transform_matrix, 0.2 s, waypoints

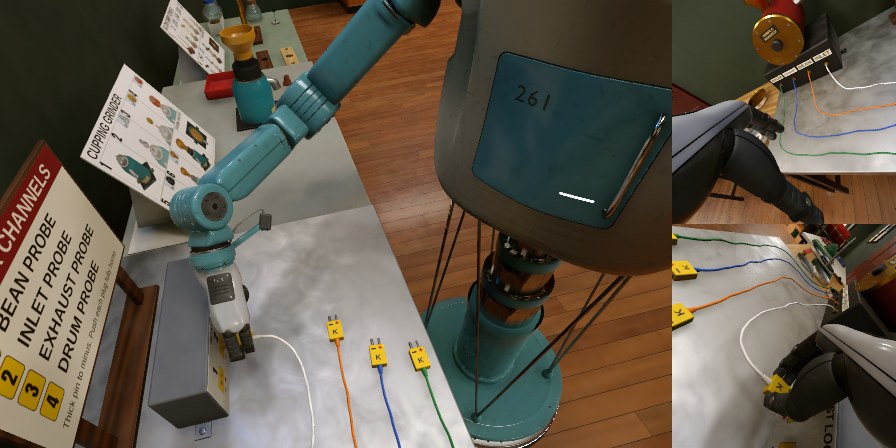R 523 -244 54, 5 -2 -100, 54 84 1, 19, tips 15 29 124, 20 63 125, 4 63 125. L 428 221 245, 0 0 -100, -100 0 0, 96, tips 15 12 123, 21 -106 124, 4 -106 125. Base. Camera 595 96 600, -46 -53 -72, -69 72 -9
right matrix: -0.843 0.537 0.047 0.523 0.536 0.844 -0.021 -0.244 -0.051 0.007 -0.999 0.054; gripper: 0.019; thumb: 0.015 0.029 0.124; index: 0.020 0.063 0.125; middle: 0.004 0.063 0.125
left matrix: 0.000 -1.000 0.000 0.428 -1.000 0.000 0.000 0.221 0.000 0.000 -1.000 0.245; gripper: 0.096; thumb: 0.015 0.012 0.123; index: 0.021 -0.106 0.124; middle: 0.004 -0.106 0.125
base: 0.000 0.000 0.000

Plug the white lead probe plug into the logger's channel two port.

right matrix: -0.845 0.532 0.047 0.530 0.532 0.847 -0.020 -0.249 -0.050 0.008 -0.999 0.054; gripper: 0.004; thumb: 0.018 0.057 0.113; index: 0.020 0.046 0.119; middle: 0.004 0.054 0.121
